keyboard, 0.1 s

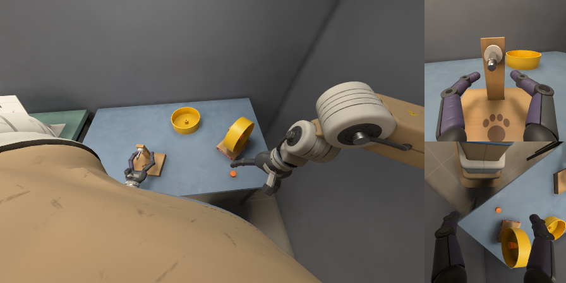R 133 452 152, -21 98 4, -84 -20 51, 126, tips 0 -74 146, 0 74 147. L -341 634 335, 9 1 100, 100 0 -9, 56, tips 0 36 146, 0 -36 146. Base. Camera 721, 0 84 54, 100 0 0

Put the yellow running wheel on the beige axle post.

R> r1 w1 q1 L> a1 s11
